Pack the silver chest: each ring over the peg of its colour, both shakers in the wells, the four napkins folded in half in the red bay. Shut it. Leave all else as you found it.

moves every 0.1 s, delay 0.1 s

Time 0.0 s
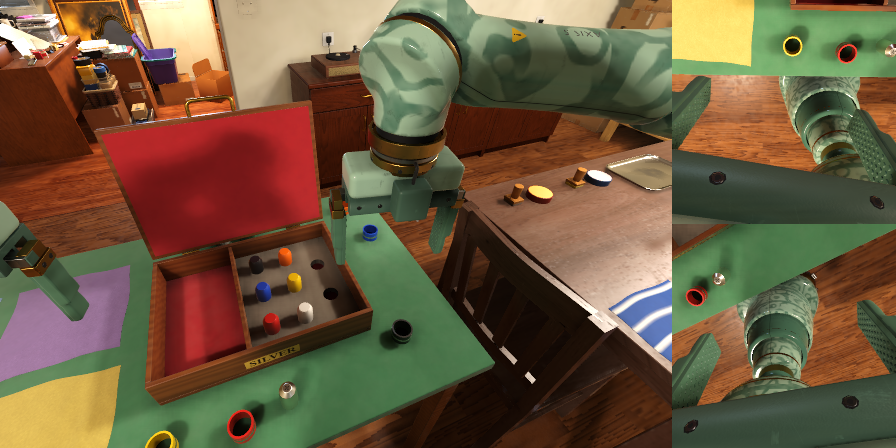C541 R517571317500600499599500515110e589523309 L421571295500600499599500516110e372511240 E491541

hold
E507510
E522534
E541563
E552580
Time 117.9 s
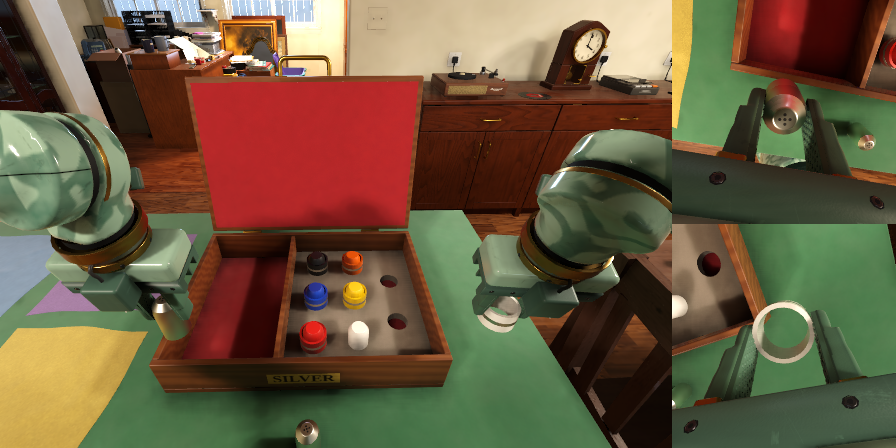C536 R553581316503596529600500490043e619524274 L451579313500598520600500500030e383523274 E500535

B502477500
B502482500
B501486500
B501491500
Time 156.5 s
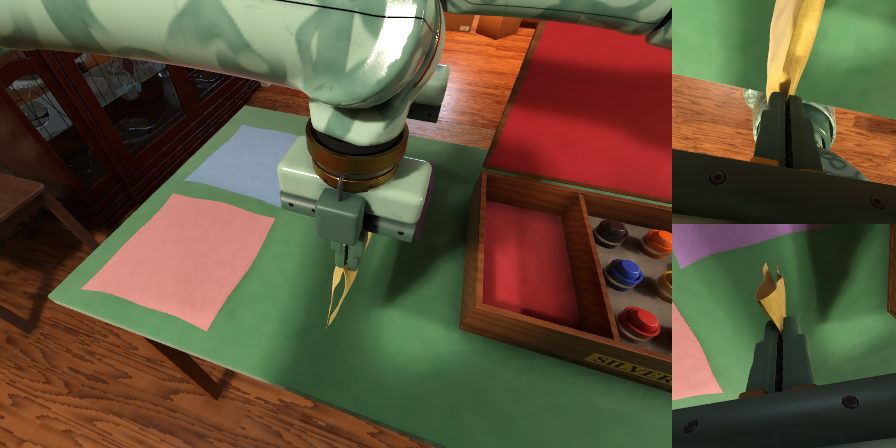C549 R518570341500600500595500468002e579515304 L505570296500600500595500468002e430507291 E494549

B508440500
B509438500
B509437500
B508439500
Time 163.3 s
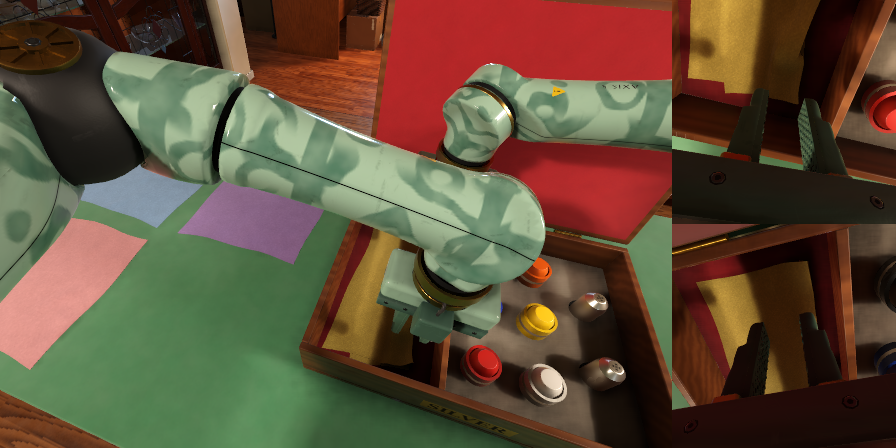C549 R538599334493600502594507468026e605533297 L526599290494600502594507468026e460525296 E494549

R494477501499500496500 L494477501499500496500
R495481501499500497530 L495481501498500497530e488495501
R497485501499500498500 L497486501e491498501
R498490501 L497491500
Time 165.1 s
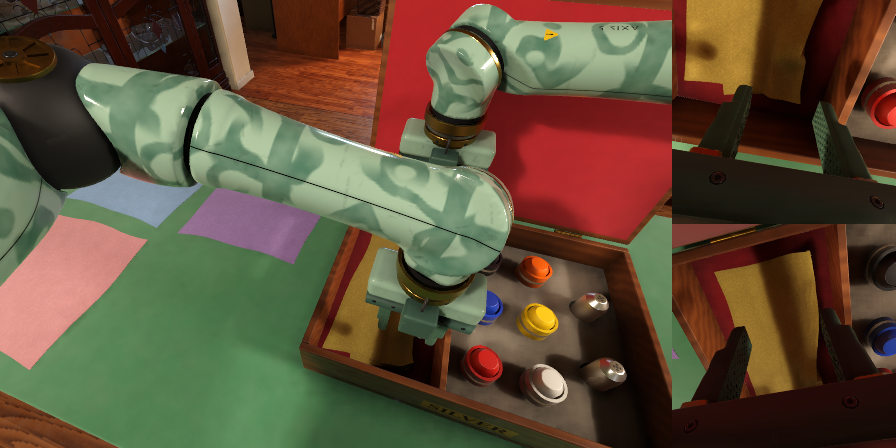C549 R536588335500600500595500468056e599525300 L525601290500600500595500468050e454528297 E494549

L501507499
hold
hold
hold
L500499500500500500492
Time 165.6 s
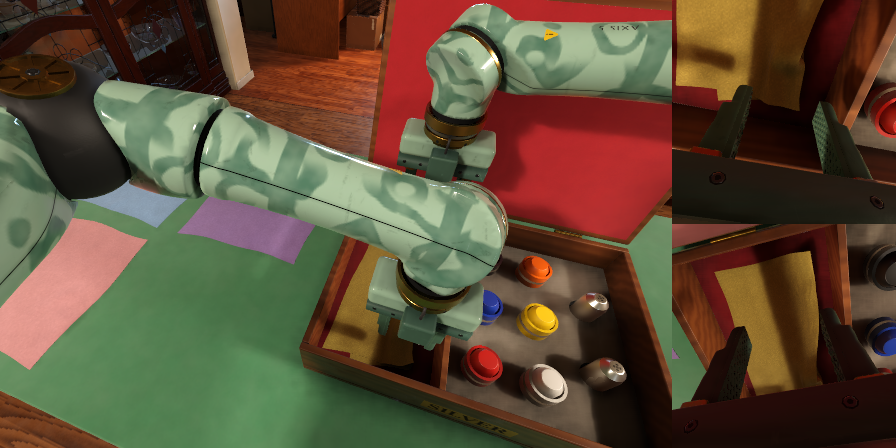C549 R536588335500600500595500468056e599525300 L525604290500600500595500468050e455531297 E494549

hold
L500500499500500500492
L500500499
L500500499500500500492
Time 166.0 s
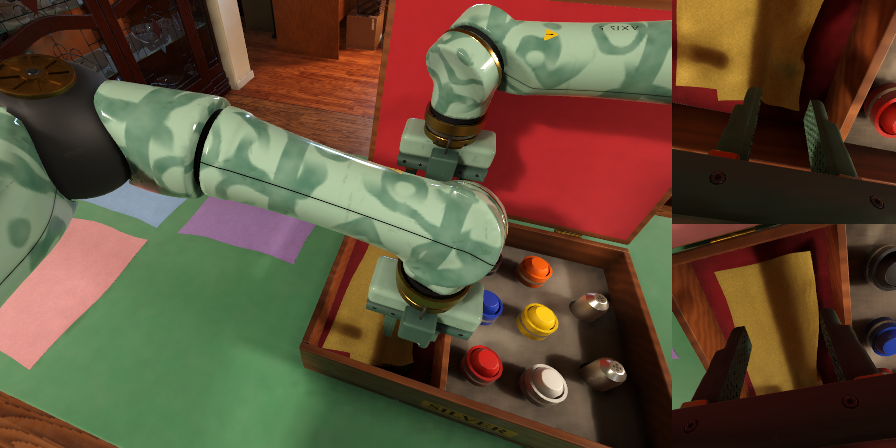C549 R536588335500600500595500468056e599525300 L525604290500600500595500468035e455531297 E494549

hold
L500499499500500500492
hold
L500499500501500500492
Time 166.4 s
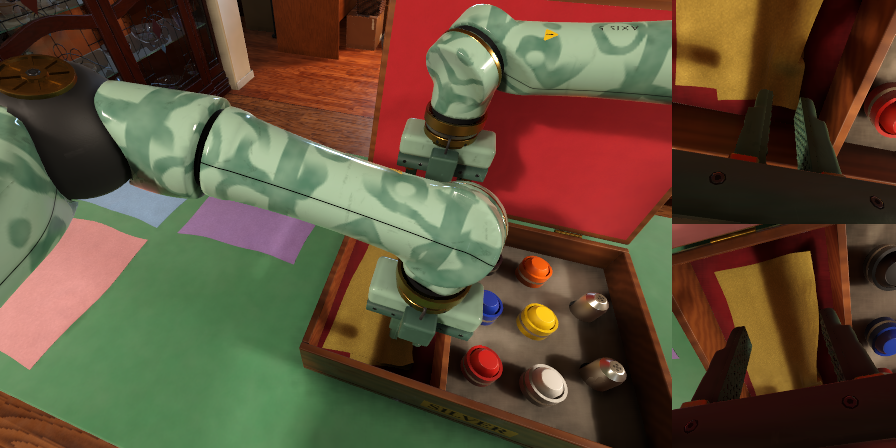C549 R536588335500600500595500468056e599525300 L525604290500600500595500468019e455531297 E494549

hold
L500500500500500500495
hold
L500500499500500500497
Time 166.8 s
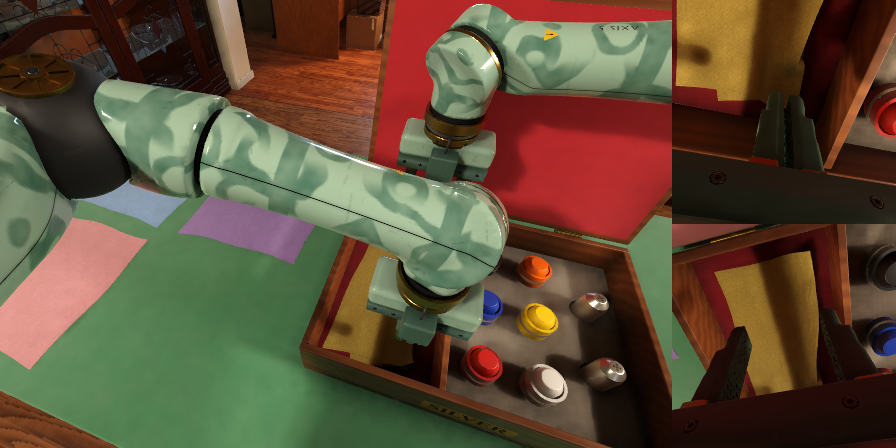C549 R536588335500600500595500468056e599525300 L525604290500600500595500468003e455530297 E494549

hold
L500500500
L501501502
L502503504
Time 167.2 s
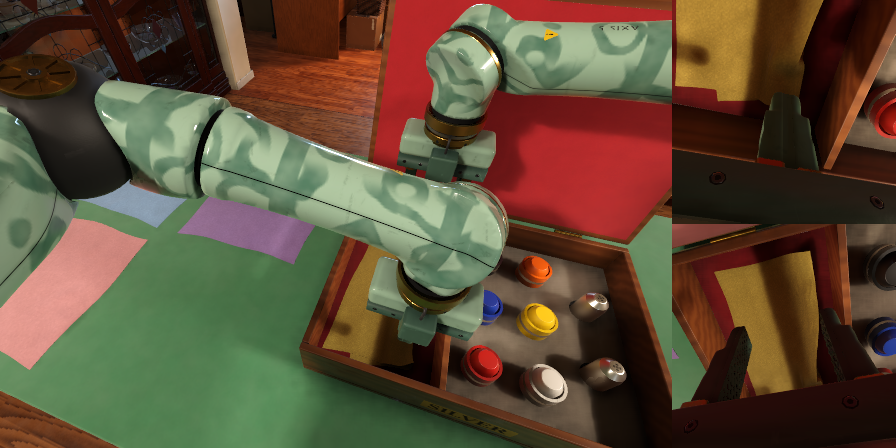C549 R536588335500600500595500468056e599525300 L525604290500600500595500468000e455531297 E494549

L502505505
L503507505
L504508504
L504508502
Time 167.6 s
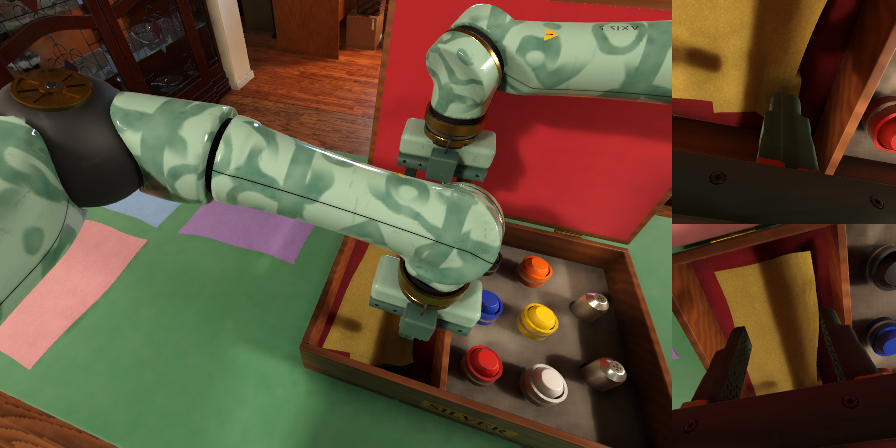C549 R536588335500600500595500468056e599525300 L527607292500600500595500468000e456533297 E494549

L504508500
L506508498
L507507497
L507506497
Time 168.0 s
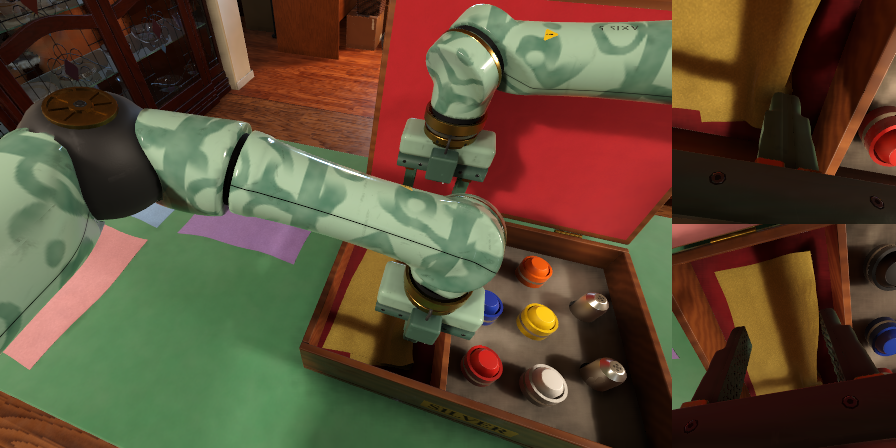C549 R536588335500600500595500468056e599525300 L529611292500600500595500468000e458535297 E494549

L507506497
L506507498
L505509498
L503508498
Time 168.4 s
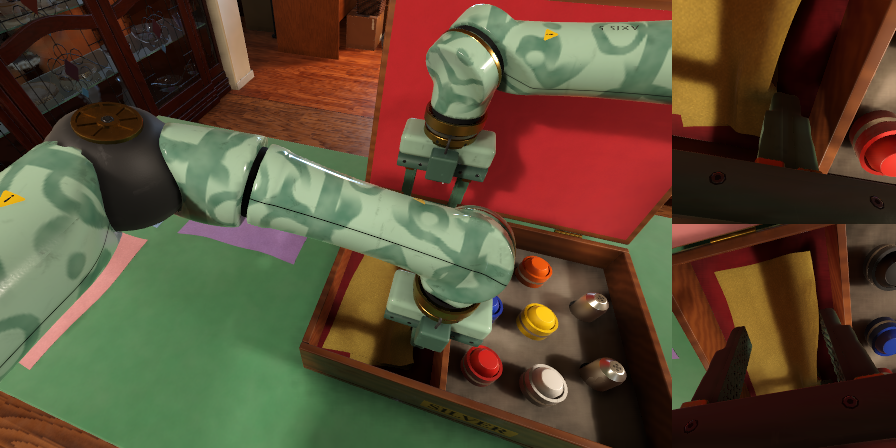C549 R536588335500600500595500468056e599525300 L532614292500600500595500468000e461538296 E494549

L502506499
L502503499
L501501499
hold
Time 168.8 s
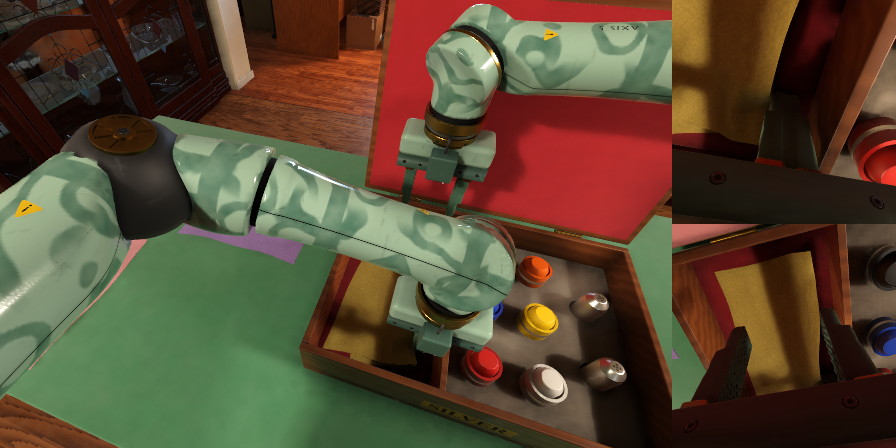C549 R536588335500600500595500468056e599525300 L533616291500600500595500468000e463540296 E494549

hold
L500497499
L499493499
L498489499
L495486499
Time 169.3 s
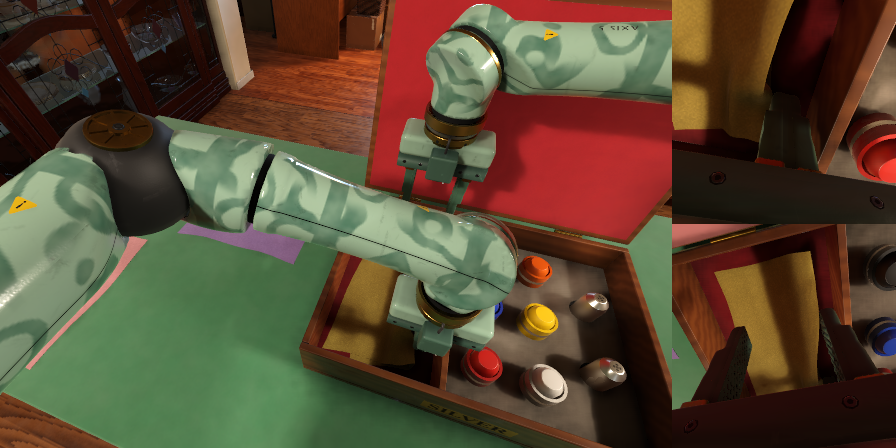C549 R536588335500600500595500468056e599525300 L533614291500600500595500468000e462539296 E494549

L489487500
L483490501
L479494503
L478498503
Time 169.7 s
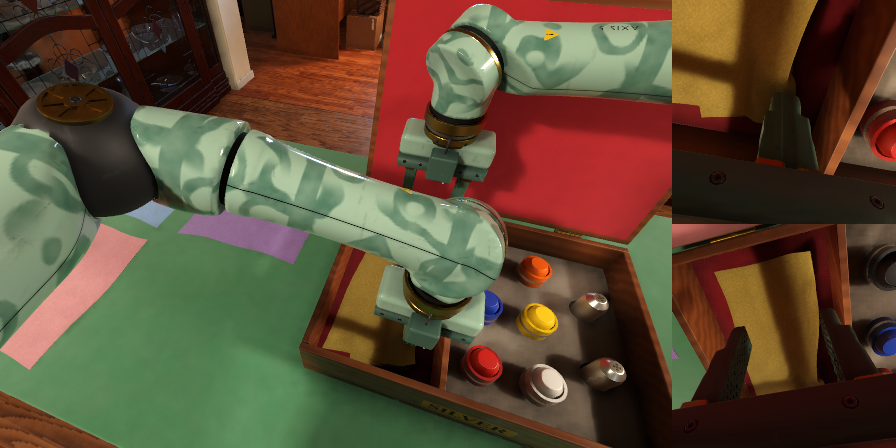C549 R536588335500600500595500468056e599525300 L527610292501600501595500468000e458535297 E494549

L479504502e481504503
L482509501e484508502
L488513501e491510501
L495514500500500501500
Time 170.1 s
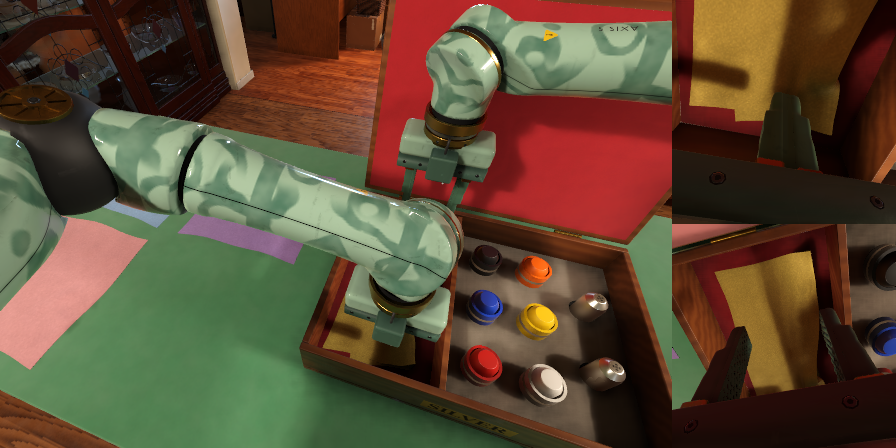C549 R536588335500600500595500468056e599525300 L519612293501600501595500468000e449536298 E494549

L498512499
L499508499
hold
hold
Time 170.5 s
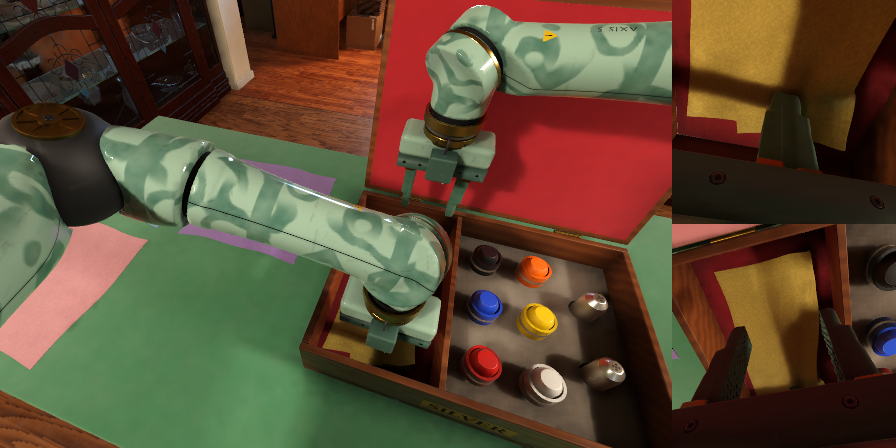C549 R536588335500600500595500468056e599525300 L518617293500600501595501468000e449539299 E494549

hold
L500503499
L500506499
L500505500
L500502500
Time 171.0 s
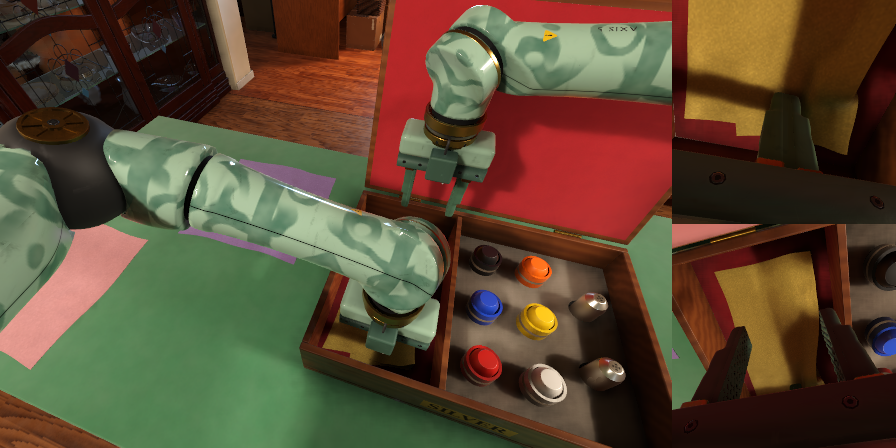C549 R536588335500600500595500468056e599525300 L518618293500600500595500468000e449540298 E494549

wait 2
L500501500
hold
L502501499
L504501499
L505501498
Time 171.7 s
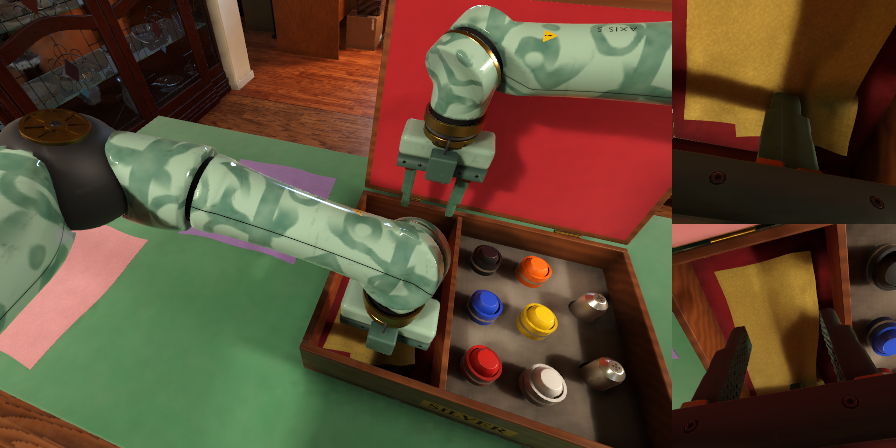C549 R536588335500600500595500468056e599525300 L518618293500600500595500468000e449540299 E494549

L505501498
L505501498
L504501498
hold
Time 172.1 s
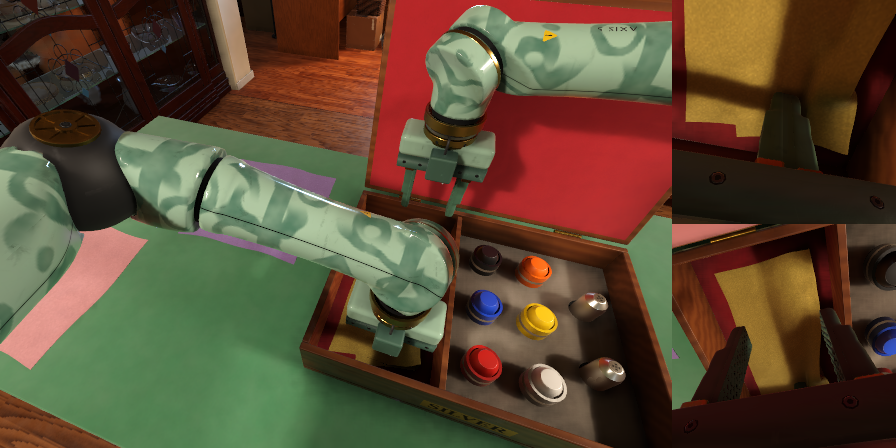C549 R536588335500600500595500468056e599525300 L520618292500600500595501468000e451540298 E494549

L501501499
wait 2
L499501500
L497500500
L495500501
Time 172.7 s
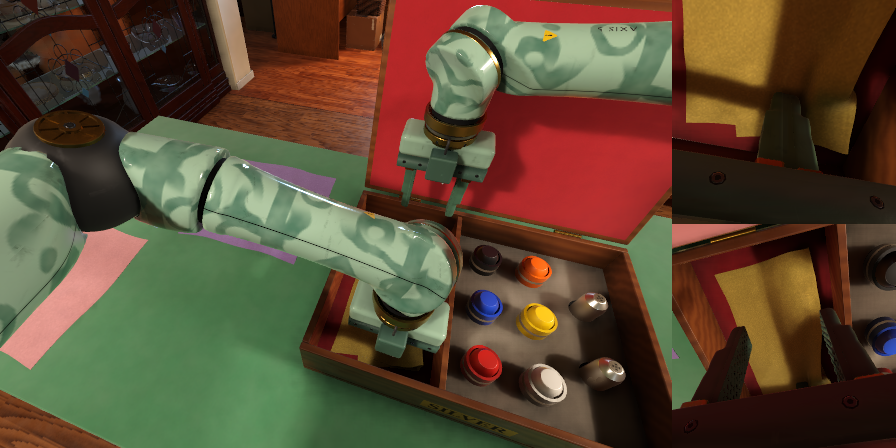C549 R536588335500600500595500468056e599525300 L521618292500600500595500468000e452540298 E494549

L494501502
L494500502
L494500501
hold
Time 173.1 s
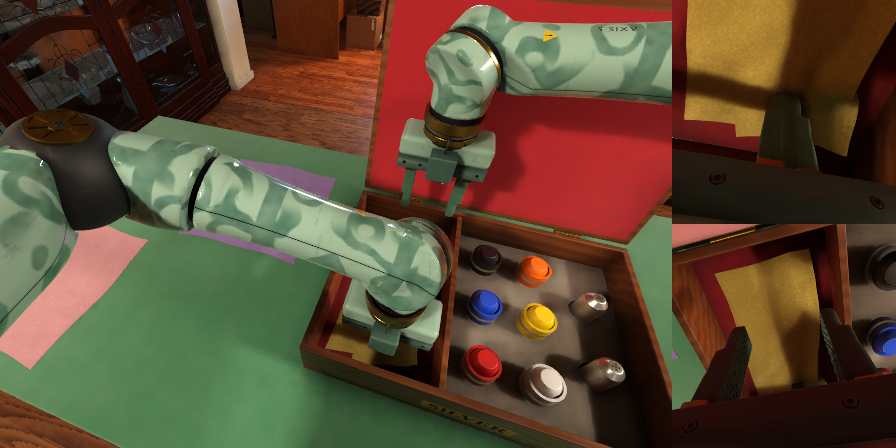C549 R536588335500600500595500468056e599525300 L519618293500600500595500468000e449540299 E494549

hold
hold
L499497500
L498493500
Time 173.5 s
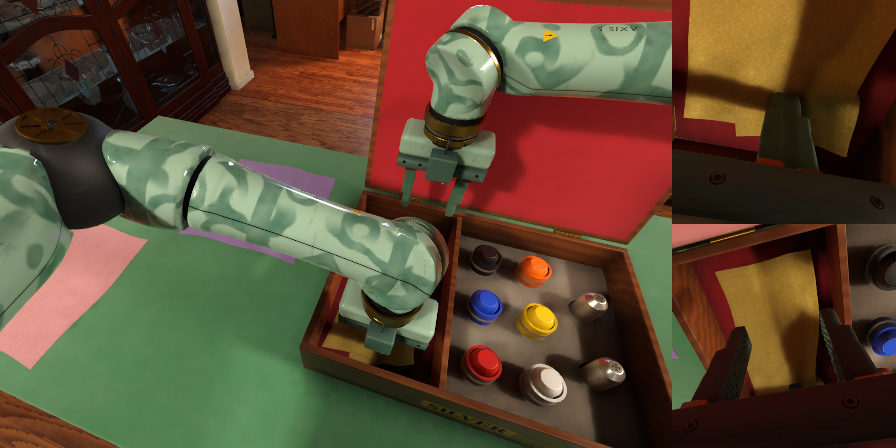C549 R536588335500600500595500468056e599525300 L518618293500600500595500468000e448540299 E494549

L496489500
L492487500
L484490501
L477494502
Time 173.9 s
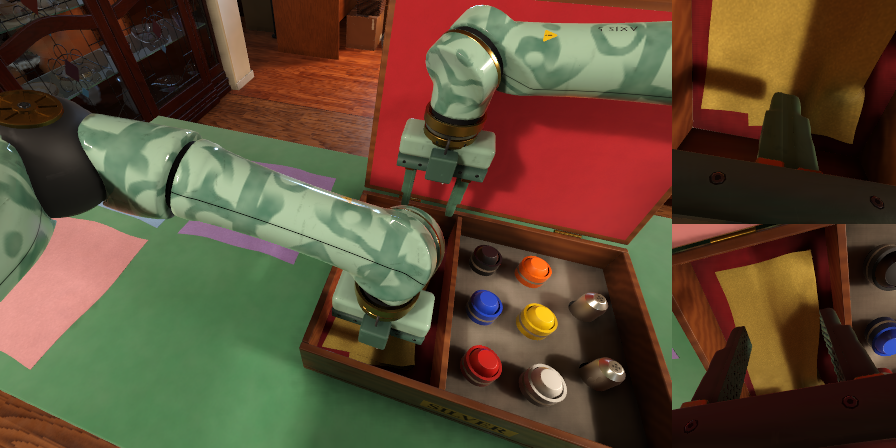C549 R536588335500600500595500468056e599525300 L515614293500600501595500468000e446537299 E494549

L474498502
L475500501
L479504500
L485508500
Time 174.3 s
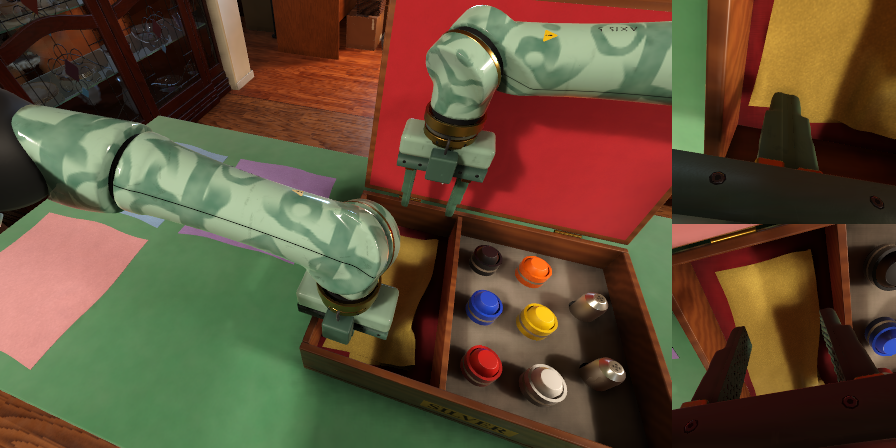C549 R536588335500600500595500468056e599525300 L504613294500600501595500468000e436535299 E494549

L491509500
L496508499
L499505499
hold
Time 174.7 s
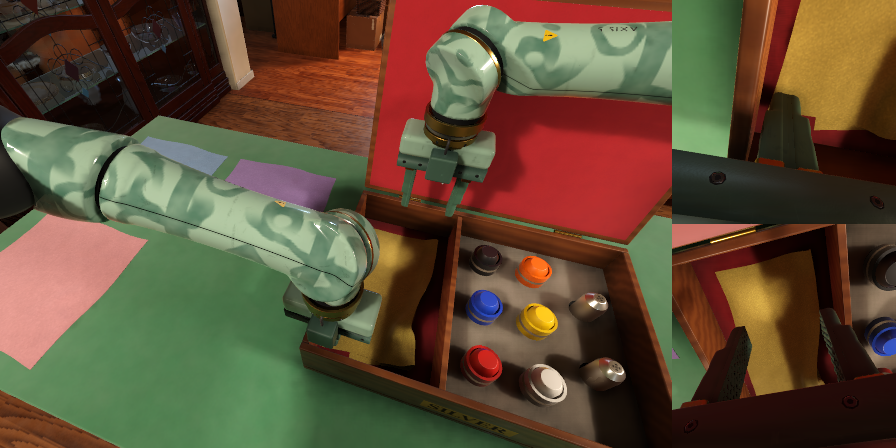C549 R536588335500600500595500468056e599525300 L501617294500600501595500468000e432537298 E494549

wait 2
L500501499
L500503500
L500504500
L500503499
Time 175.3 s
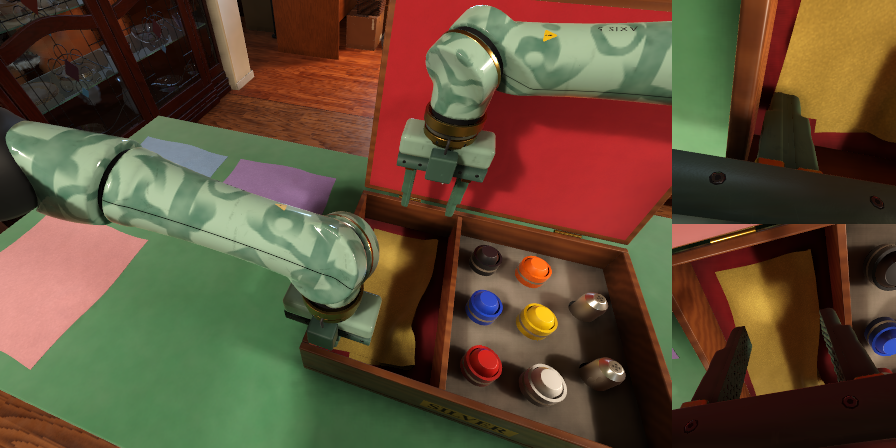C549 R536588335500600500595500468056e599525300 L501618294500600501595501468000e432538298 E494549

hold
hold
L502501499
L504501498e502505500
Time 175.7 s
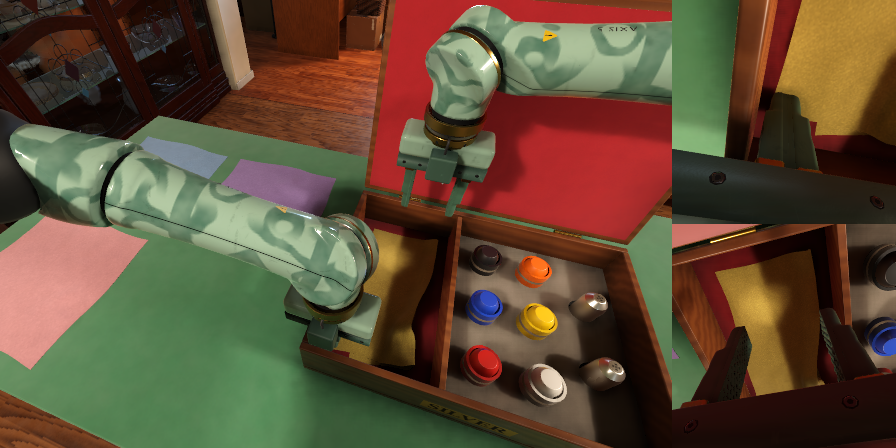C549 R536588335500600500595500468056e599525300 L501618294500600501595501468000e432539298 E494549

L505501498
L505501498
L505501498
L504501498
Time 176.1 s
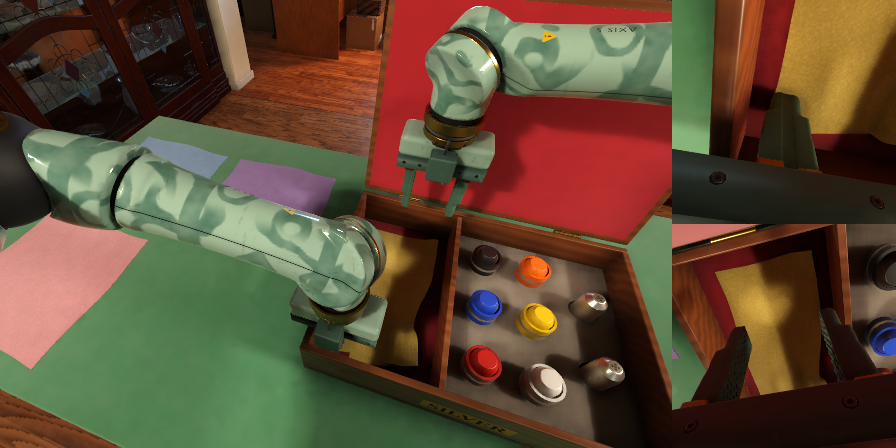C549 R536588335500600500595500468056e599525300 L503619294500600501595501468000e434540299 E494549

L504501498
L505501498
L505501498
L504501498
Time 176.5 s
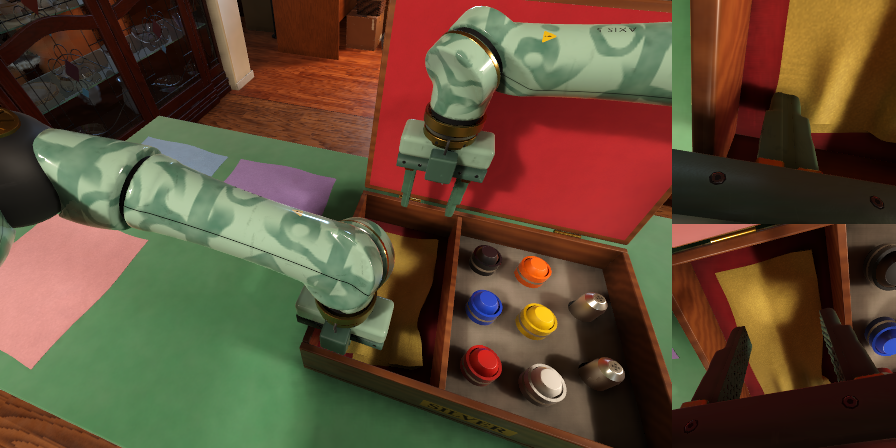C549 R536588335500600500595500468056e599525300 L505619293500600501595501468000e436540299 E494549

hold
L501501499
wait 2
L500496499
L500490499
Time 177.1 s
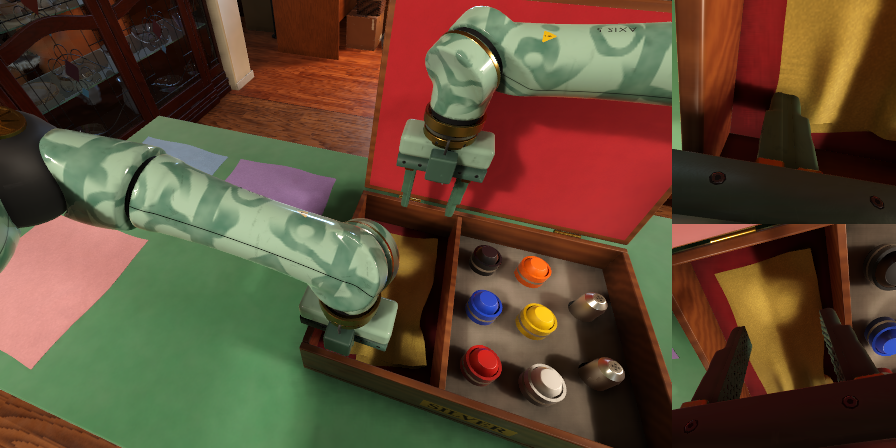C549 R536588335500600500595500468056e599525300 L506619293500600501595501468000e437540299 E494549

L501482500
L502476501
L505470501
L509466501
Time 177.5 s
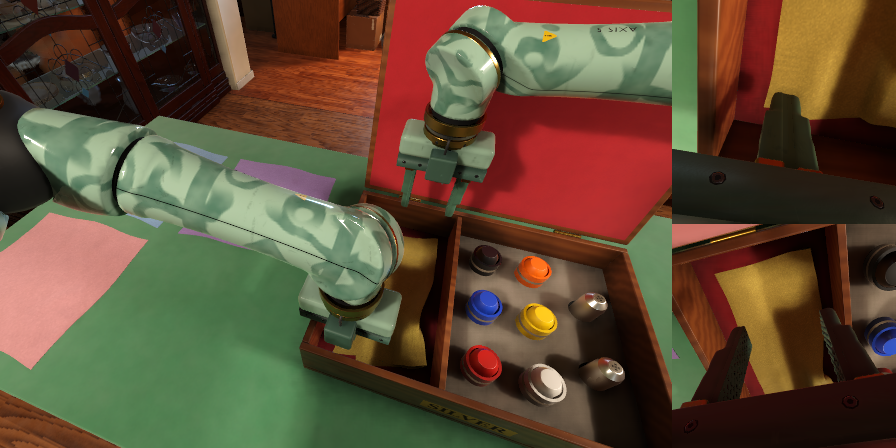C549 R536588335500600500595500468056e599525300 L506612293500600501595501468000e437535299 E494549

L512465501
L514466501
L513471502
L511476502500500500540
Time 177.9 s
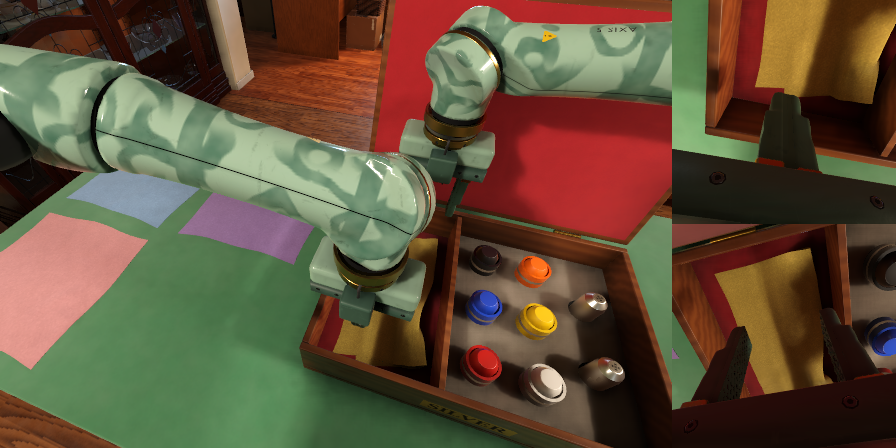C549 R536588335500600500595500468056e599525300 L511597293500600501595501468000e440524298 E494549

L509482501500500500540
L506487500500500500538
L503493499
hold
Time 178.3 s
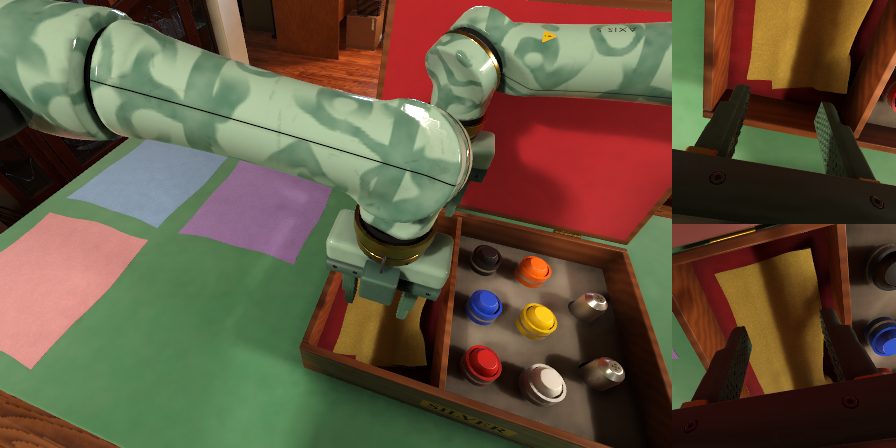C549 R536588335500600500595500468056e599525300 L515589294499600500595501468056e443519296 E494549

hold
L497503498500500500492
L495506496e495507502
L492510494500501500492
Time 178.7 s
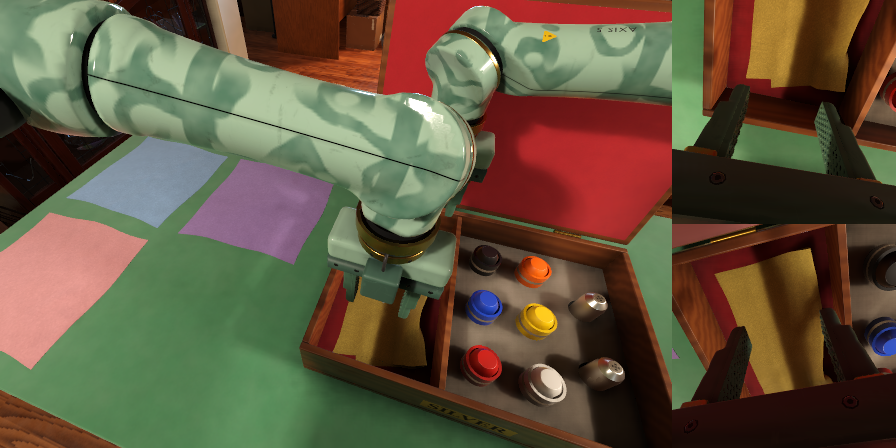C549 R536588335500600500595500468056e599525300 L514589294499600500595501468047e443518296 E494549

L489513493
L487518491500501499492
L486522490500502499500
L487525492500503500495
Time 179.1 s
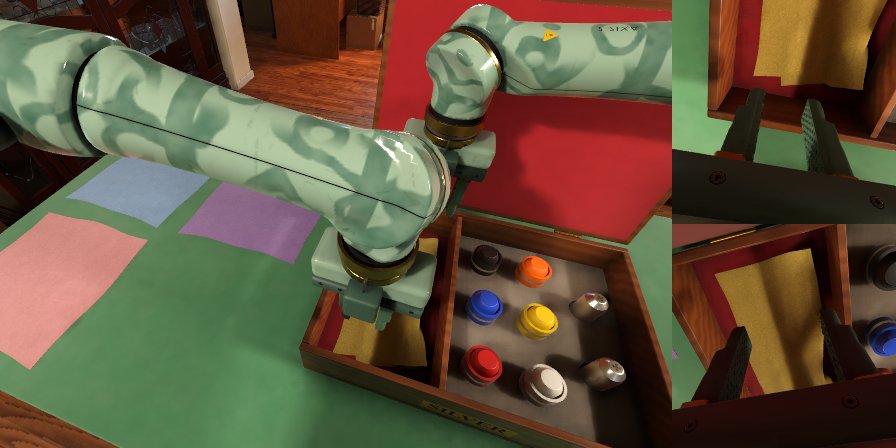C549 R536588335500600500595500468056e599525300 L510595291500600500594500466031e439522297 E494549

L491527493
L495528495500502500500
L498528497499503500500
L499525498
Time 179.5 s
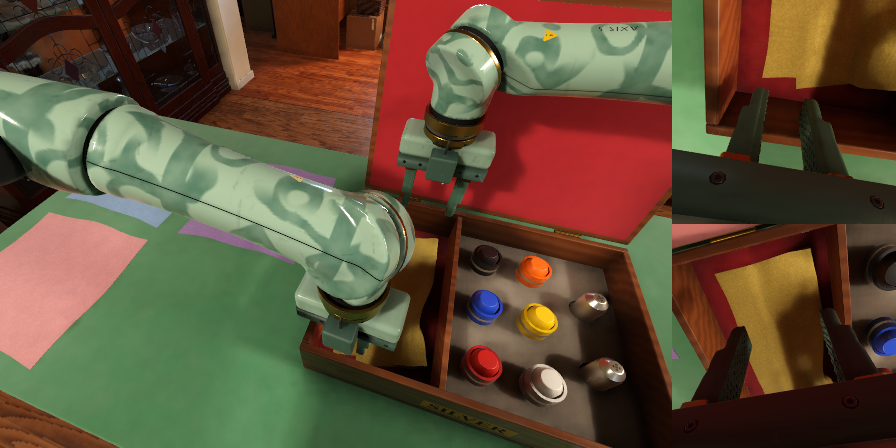C549 R536588335500600500595500468056e599525300 L506606288500600500593500463026e436530298 E494549

L499521497500501500500
L499515497
L499510497
L500505498
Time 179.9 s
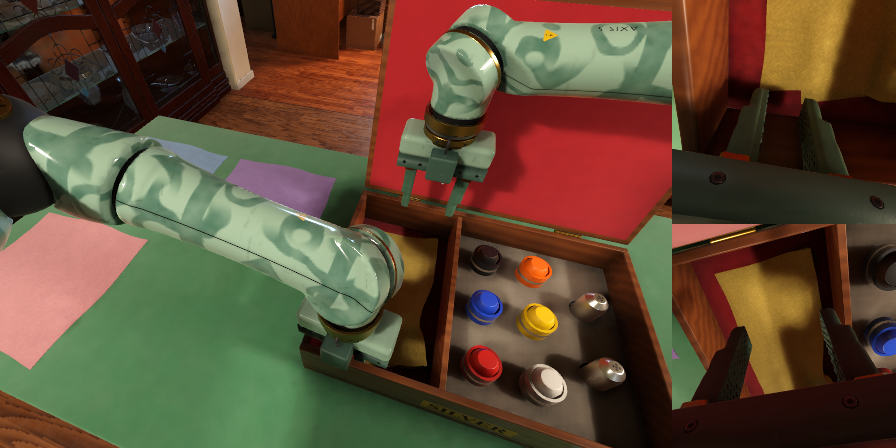C549 R536588335500600500595500468056e599525300 L506616287500600500592500461026e437537299 E494549

L500501499500501500500
hold
L500499500500500500500
hold
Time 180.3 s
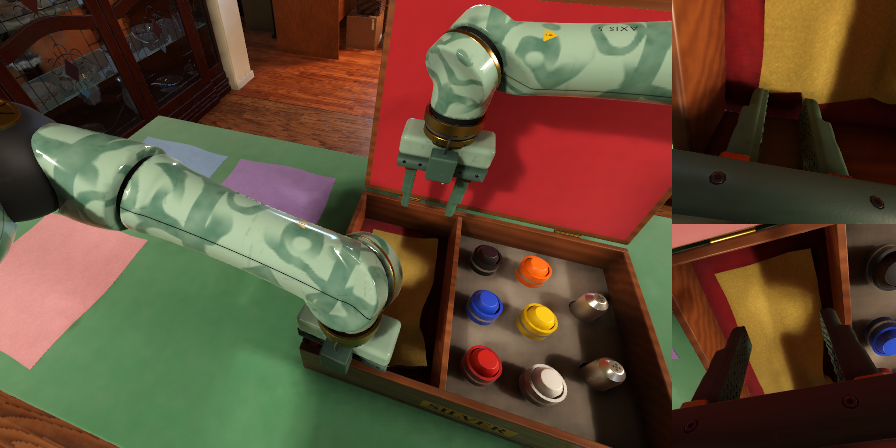C549 R536588335500600500595500468056e599525300 L506617287500600500592500460026e437538299 E494549

L500502499
L500504499e499507500
L500504500
L499503500
hold
